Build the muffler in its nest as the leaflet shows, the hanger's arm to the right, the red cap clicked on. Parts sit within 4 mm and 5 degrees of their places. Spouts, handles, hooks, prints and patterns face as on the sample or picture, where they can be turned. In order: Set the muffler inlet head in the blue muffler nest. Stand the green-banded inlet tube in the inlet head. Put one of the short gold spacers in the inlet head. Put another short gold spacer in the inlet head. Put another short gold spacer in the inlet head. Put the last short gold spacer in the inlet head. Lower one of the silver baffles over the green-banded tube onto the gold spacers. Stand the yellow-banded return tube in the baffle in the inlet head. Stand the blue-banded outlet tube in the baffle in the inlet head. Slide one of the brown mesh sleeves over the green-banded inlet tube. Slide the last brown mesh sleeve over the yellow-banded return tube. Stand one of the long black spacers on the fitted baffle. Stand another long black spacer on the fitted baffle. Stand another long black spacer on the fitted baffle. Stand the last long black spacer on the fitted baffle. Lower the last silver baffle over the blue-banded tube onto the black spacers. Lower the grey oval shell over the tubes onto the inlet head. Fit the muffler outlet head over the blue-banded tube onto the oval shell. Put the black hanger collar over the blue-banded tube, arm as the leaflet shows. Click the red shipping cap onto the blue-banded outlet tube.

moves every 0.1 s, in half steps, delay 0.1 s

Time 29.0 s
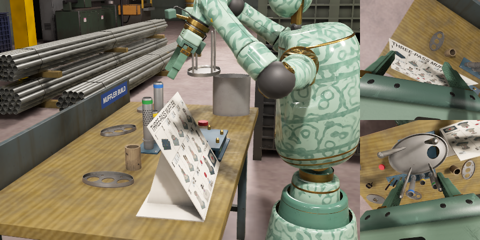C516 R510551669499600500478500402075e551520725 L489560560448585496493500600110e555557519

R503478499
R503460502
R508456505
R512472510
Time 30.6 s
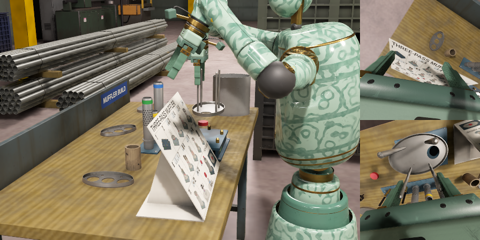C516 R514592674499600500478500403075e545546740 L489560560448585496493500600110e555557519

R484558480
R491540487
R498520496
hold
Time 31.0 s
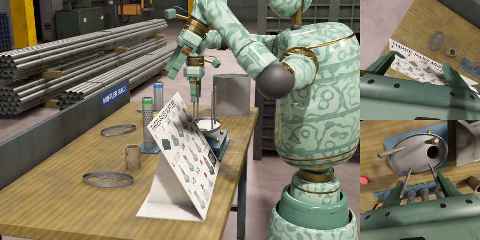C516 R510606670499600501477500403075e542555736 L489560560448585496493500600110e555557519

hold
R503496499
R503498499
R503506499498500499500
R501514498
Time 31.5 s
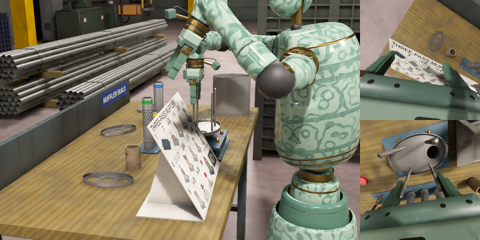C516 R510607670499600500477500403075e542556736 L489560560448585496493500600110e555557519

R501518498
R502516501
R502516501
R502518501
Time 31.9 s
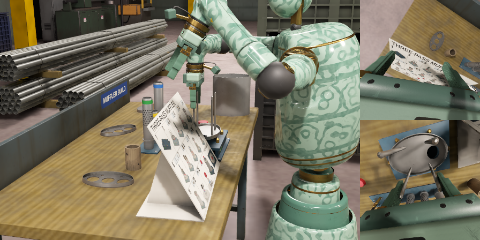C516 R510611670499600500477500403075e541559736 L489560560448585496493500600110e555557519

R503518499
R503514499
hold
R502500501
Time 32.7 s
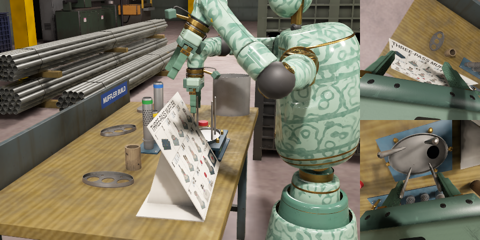C516 R510615670500600500477500403076e541561736 L489560560448585496493500600110e555557519

hold
hold
R502496501
R502484501
R497470501
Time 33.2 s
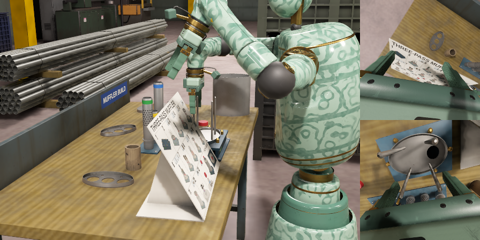C516 R510615670500600500477500403099e541561736 L489560560448585496493500600110e555557519

R481456504500502507500
R461450508503504514500
R440450509504506517500
R425452506505508518500e494472472
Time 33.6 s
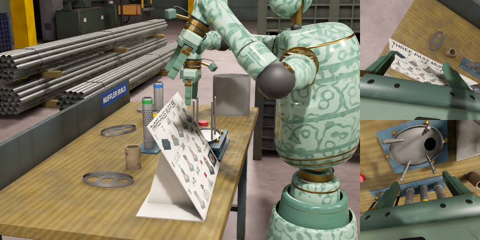C516 R504606671493600501475500403099e542555735 L489560560448585496493500600110e555557519

R416460498505510515500
R414470490504510512500
R410476485504508509500
R408476484504506509500
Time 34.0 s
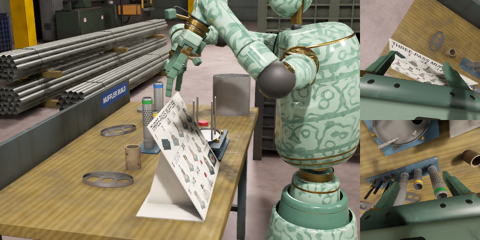C516 R486598670484599505468500405099e540550727 L489560560448585496493500600110e555557519

R409478482502504511500
R414484483504502512500
R432492487504502512500
R456502491504502509500
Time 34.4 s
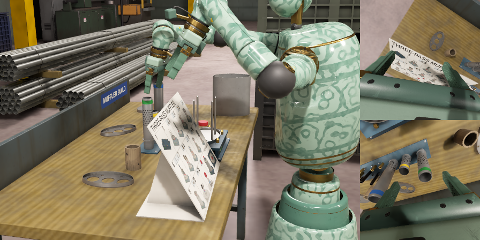C516 R468594667478597508466500406099e538548708 L489560560448585496493501600110e555557519

R479504496
hold
hold
R500500500
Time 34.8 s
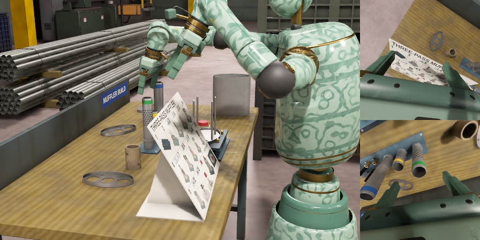C516 R464594666476597509465500406099e538549700 L489560560448585496493500600110e555557519

hold
hold
R500508500500500500463
R500516500
R500522500
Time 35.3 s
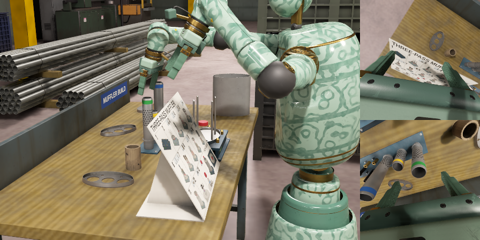C516 R463596666475596509465500406079e538549700 L489560560448585496493500600110e555557519

R500522500
R500524500
R500526500
R502534501
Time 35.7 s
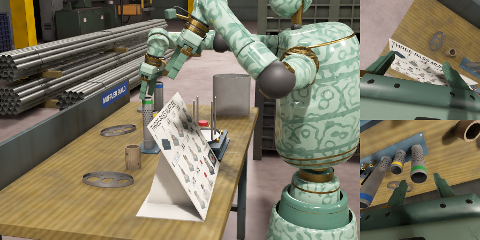C516 R463601666475596509465500406062e537552701 L489560560448585496493500600110e555557519

R502536501
R502532501
R502524501
R500512500
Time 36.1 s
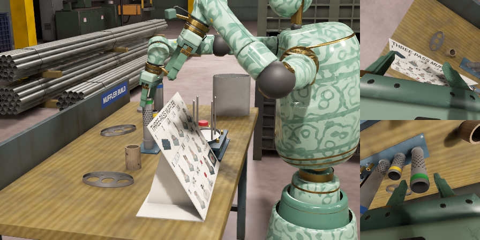C516 R463608666475596509465500406062e537556702 L489560560448585496493500600110e555557519

R500504500
hold
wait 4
R502496501
hold
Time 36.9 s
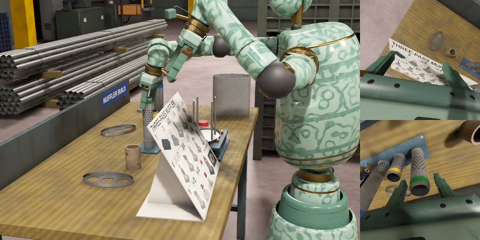C516 R463609666475596509465500406062e537557702 L489560560448585496493500600110e555557519

hold
hold
R503500499500500500471
hold
hold
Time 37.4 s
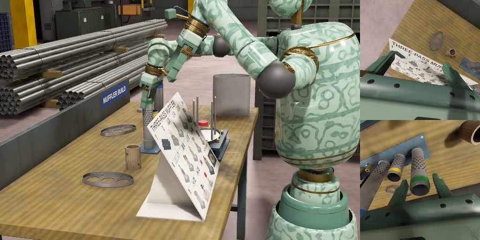C516 R463609666475596509465500406042e537557702 L489560560448585496493500600110e555557519

hold
R500490500
R500474500
R502456501
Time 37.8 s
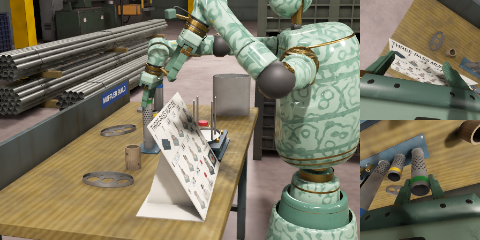C516 R463608666476597509465500406039e537557702 L489560560448585496493500600110e555557519

R503448499
R502446501
R500446500
R512452493
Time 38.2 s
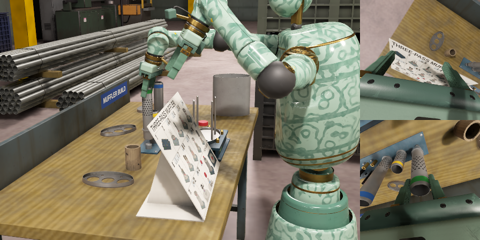C516 R463598666476597509465500406039e537551701 L489560560448585496493500600110e555557519

R530462483501498503500e499482523
R551468473501496503500
R571472463500494500500
R586474455499492497500
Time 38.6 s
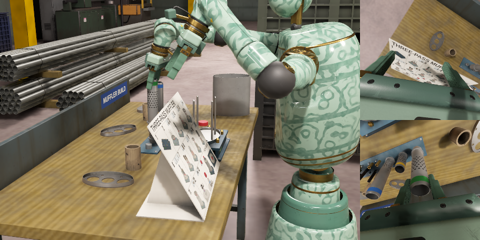C516 R471590662474596509467500406039e538547705 L489560560448585496493500600110e555557519

R591476451499490497500
R592480452499488497500
R593482455498486499500
R594488465500486500500e504490517
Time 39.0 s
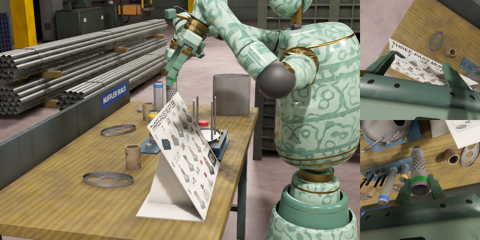C516 R489586652474596507474500403039e539541711 L489560560448585496493500600110e555557519

R590496482501488498500e502500523
R583510503499490497500
R576522525499490497500
R561530534499492497500
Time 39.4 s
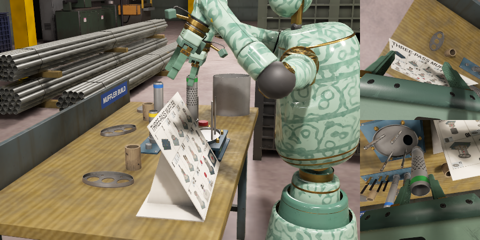C516 R508586650473596505483500401039e540540716 L489560560448585496493500600110e555557519

R540532530501494498500
R521526518501496498500
R509512508
hold
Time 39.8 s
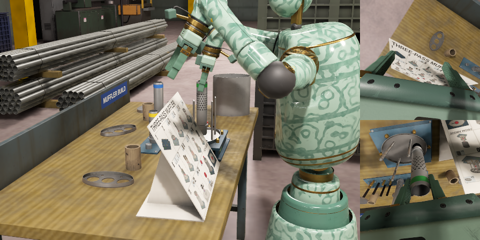C516 R515592655474597504487500401039e540544725 L489560560448585496493500600110e555557519

hold
hold
R500510500499500502500
R500520500
R500526500
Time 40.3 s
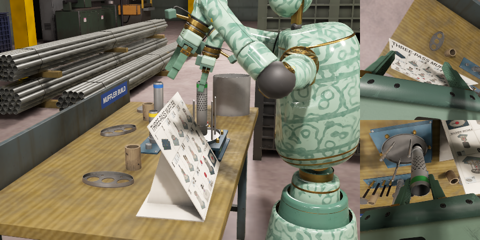C516 R515593655474596504487500401039e540545725 L489560560448585496493500600110e555557519

R502526501
R503524499
R500524500
R500532500
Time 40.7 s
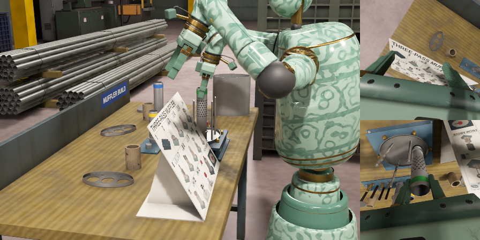C516 R515599655474596503487500401039e540548725 L489560560448585496493500600110e555557519

R502538501
R503534499
R503524499e497524501
R503512499
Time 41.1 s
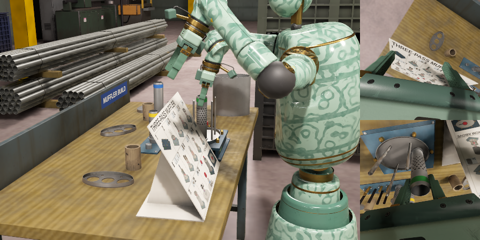C516 R514606655474596503487500401039e539553725 L489560560448585496493500600110e555557519

hold
hold
R500502500500500500511
hold
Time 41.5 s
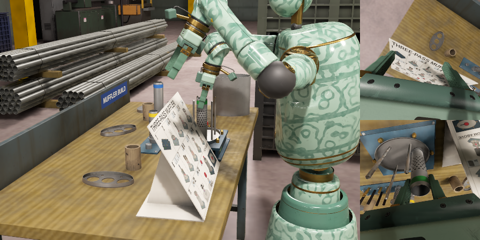C516 R515608655474596503487500401039e539555725 L489560560448585496493500600110e555557519

hold
R502498501
R502486501
R502466501
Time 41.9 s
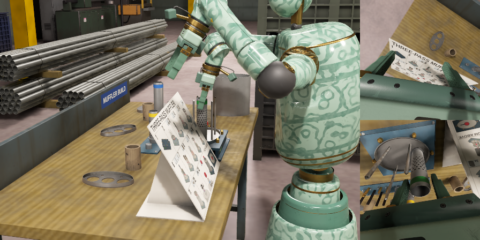C516 R514608655473596503487500401050e539555725 L489560560448585496493500600110e555557519

R500448500
R500436500
R499440509499510494500
R497450524496530488500
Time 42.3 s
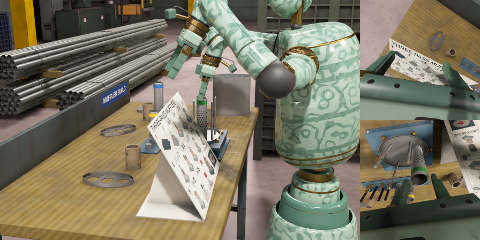C516 R514598655473596503487500401050e540548725 L489560560448585496493500600110e555557519

R491462544494548480500
R483468563492560476500e511498535
R479478577489566476500e512512548
R477492580485566479500e514526556
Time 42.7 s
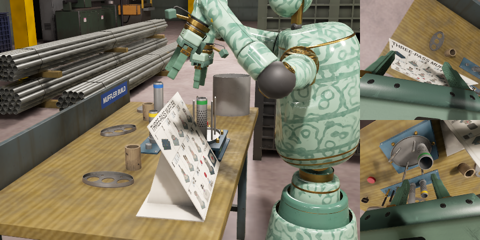C516 R512589664488599505457499410050e542544730 L489560560448585496493500600110e555557519

R473508580484566480500
R471526579484568485500
R470542576484568488500
R470550573482568491500
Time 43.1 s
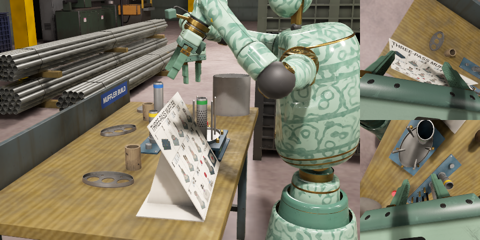C516 R506591681503600495419499442050e545552742 L489560560448585496493500600110e555557519

R467554569481570493500
R466554564481568497500
R462558559479568499500e536578540
R454564556478568500500
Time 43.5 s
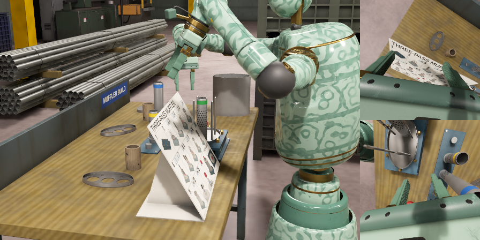C516 R499602695502598479401500489050e551565754 L489560560448585496493500600110e555557519

R451570554478568505500
R449570550480568509500
R447570549482568510500
R448570548482568513500
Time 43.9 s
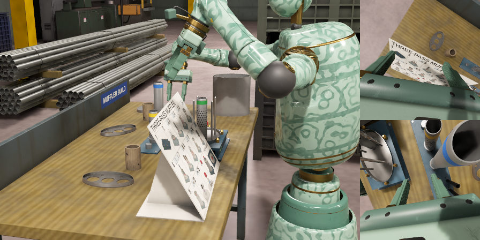C516 R489617707486593466408500539050e559582760 L489560560448585496493500600110e556557519

R457560537487558513500
R472544525491544511500
R485524512495528508500
R494508501
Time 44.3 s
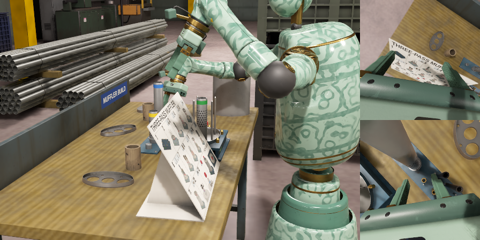C516 R480630716465588467432500574050e566594760 L489560560448585496493500600110e556557519

hold
R499498497
hold
hold
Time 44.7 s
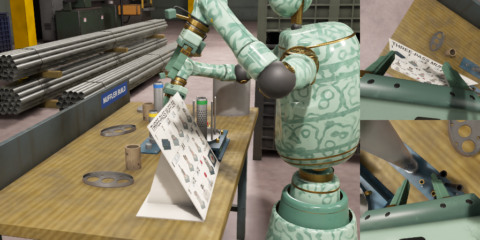C516 R479631716461587468436500577050e567596760 L489560560448585496493500600110e555557519

R501508498500500500479
R501516498
R500522500
R500522500
R501524498
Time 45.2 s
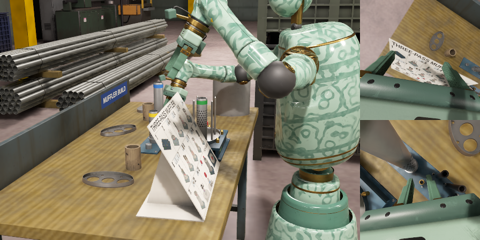C516 R479634716461587468436500577029e567597760 L489560560448585496493500600110e555557519

R503528499e507522493
R502534501
R500538500
R500532500
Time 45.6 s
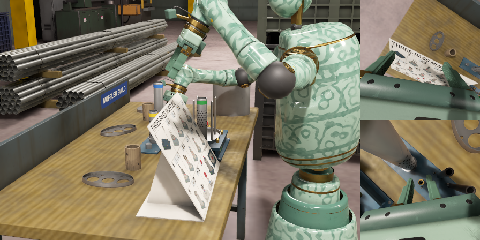C516 R479641716462587468436500577029e568601758 L489560560448585496493500600110e555557519

R503526499
R502514501
hold
hold
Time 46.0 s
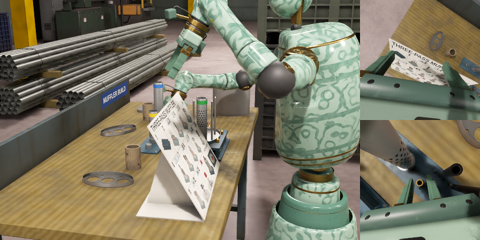C516 R479646716461587468436500577029e569603757 L489560560448585496493500600110e555557519

hold
R501498498502502501480
hold
R500498500500500500500
hold
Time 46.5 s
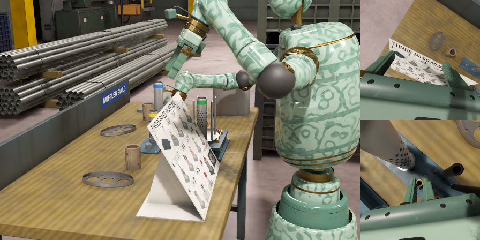C516 R479646716461587469437499578013e569603757 L489560560448585496493500600110e555557519

R500490500
R501472498
R504458498
R506450494500502500500
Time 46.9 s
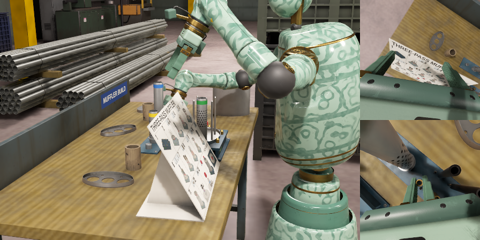C516 R479644715461587469437499577013e569602757 L489560560448585496493500600110e555557519

R515442481500506500500
R527430465500510500500
R537424453500510500500
R542422446500510500500
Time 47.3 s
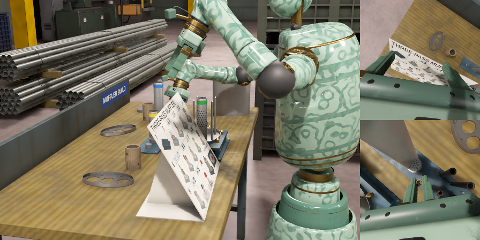C516 R482632712459587471440499580013e568598760 L489560560448585496493500600110e555557519

R542424442498512499500
R542424442498512499500
R544422438500514500500e470458495
R547424438500514500500e466440495
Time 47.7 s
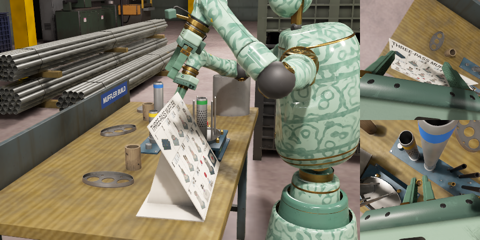C516 R491615700457586474447499585013e565592761 L489560560448585496493500600110e555557519

R547428438498516499500e462432490
R548430436498520499500e457424482
R549434434499522497500e453418473
R552436434499522497500e454414461
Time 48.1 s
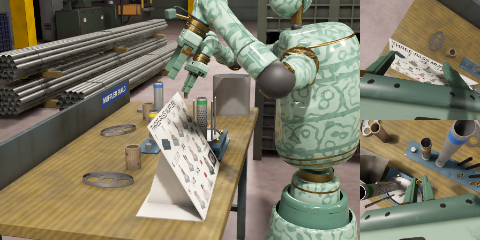C516 R501600687453586480459499591013e557578759 L489560560448585496493500600110e555557519

R554446430500522500500e456414450
R559460426500524500500e456416439
R561480423498524499500e461420427
R561502423498524499500e465432418
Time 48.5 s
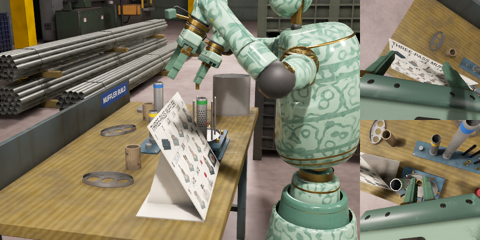C516 R513589672451586488475499597013e548560748 L489560560448585496493500600110e555557519

R554518435498520499500e473450423
R538526455498516499500e482476443
R520522477498510499500
R507510493
